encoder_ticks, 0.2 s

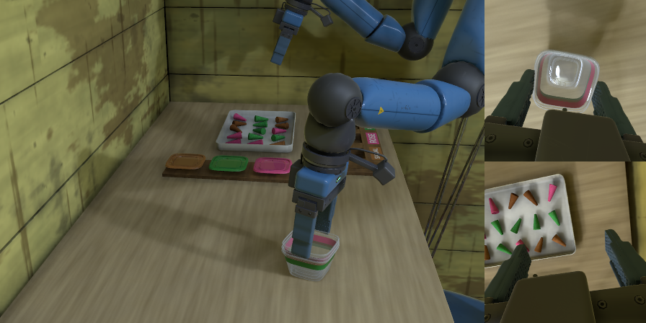R joints 0 11 117 0 -108 0, 535 -216 182, 34 0 -94, 0 -100 0, 94. L joints 46 20 85 6 -102 -66, 434 545 63, 10 -4 -99, -37 -93 0, 73. Torso joints 729. Base. Camera 444 1363 520, 11 -92 -38, -99 -12 -1
2049,2174,3381,2050,818,2046,94,2567,2271,3011,2115,892,1300,73,729,0,0,2048

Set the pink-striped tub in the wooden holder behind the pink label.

2049,2174,3381,2050,818,2046,94,2567,2271,3010,2115,892,1300,70,729,0,0,2048
